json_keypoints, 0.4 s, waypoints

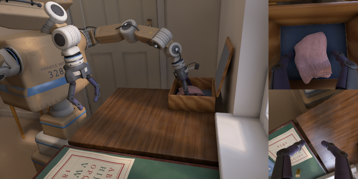R 359 -172 150, 7 6 -100, 36 93 8, 46, tips 0 -31 146, 0 31 146. L 646 234 29, 36 4 -93, 12 -99 0, 111, tips 0 64 146, 0 -63 146. Base. Camera 816 -663 457, -43 81 -39, 90 43 -10
{"right": {"points": [350.8, -179.4, 269.4, 347.0, -202.5, 147.2, 370.5, -141.3, 152.6], "thumb": [0.0, -31.4, 146.3], "index": [0.0, 31.0, 146.2]}, "left": {"points": [602.8, 229.0, 141.0, 653.4, 169.3, 29.0, 637.9, 299.1, 29.1], "thumb": [0.0, 63.9, 145.9], "index": [0.0, -63.4, 146.4]}, "base": [0.0, 0.0, 0.000]}

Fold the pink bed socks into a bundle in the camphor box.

{"right": {"points": [350.9, -179.4, 269.3, 347.2, -202.4, 147.1, 370.6, -141.4, 152.5], "thumb": [0.0, -31.2, 146.2]}, "left": {"points": [600.6, 228.5, 159.9, 651.1, 169.9, 47.9, 635.9, 297.3, 48.0], "thumb": [0.0, 61.1, 145.8], "index": [0.0, -60.1, 146.5]}, "base": [0.1, 0.0, 0.000]}
